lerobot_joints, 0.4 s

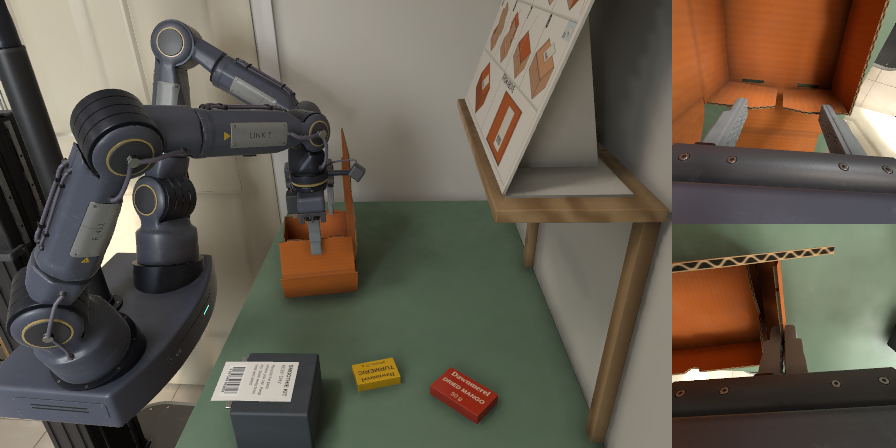R joints -27 41 18 80 -30 78 40, 449 31 133, 1 -5 -100, 21 -98 5, 2. L joints -16 11 -23 111 -18 58 -75, 387 283 84, 0 -1 -100, -98 -22 0, 75. Torso joints 404. Base. Camera 647 -762 603, -17 87 -46, 99 16 -7
{"right_j1.pos": -26.6, "right_j2.pos": 41.0, "right_j3.pos": 17.9, "right_j4.pos": 79.9, "right_j5.pos": -29.7, "right_j6.pos": 78.4, "right_j7.pos": 40.1, "right_grip.pos": 2, "left_j1.pos": -15.5, "left_j2.pos": 11.0, "left_j3.pos": -22.9, "left_j4.pos": 110.8, "left_j5.pos": -18.0, "left_j6.pos": 57.8, "left_j7.pos": -74.9, "left_grip.pos": 68, "t1.pos": 404.3, "forward.pos": 0.0, "left.pos": 0.0, "turn_left.pos": 0.0}

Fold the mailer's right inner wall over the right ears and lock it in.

{"right_j1.pos": -34.6, "right_j2.pos": 46.5, "right_j3.pos": 15.4, "right_j4.pos": 73.5, "right_j5.pos": -33.8, "right_j6.pos": 86.0, "right_j7.pos": 44.7, "right_grip.pos": 0, "left_j1.pos": -15.1, "left_j2.pos": 12.0, "left_j3.pos": -23.2, "left_j4.pos": 111.8, "left_j5.pos": -17.9, "left_j6.pos": 56.1, "left_j7.pos": -75.0, "left_grip.pos": 69, "t1.pos": 403.4, "forward.pos": -0.1, "left.pos": 0.0, "turn_left.pos": 0.0}
